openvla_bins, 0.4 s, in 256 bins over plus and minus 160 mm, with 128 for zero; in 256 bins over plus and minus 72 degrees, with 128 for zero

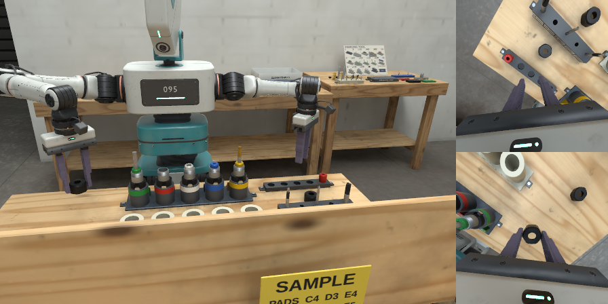R -437 96 977, -1 92 39, -76 25 -60, 50. L 264 19 1205, -2 92 39, -55 31 -77, 39. Base. Camera 611, 1 -92 -39

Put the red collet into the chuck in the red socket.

128 128 128 128 128 128 79 185 151 154 128 123 126 77 128 128 128
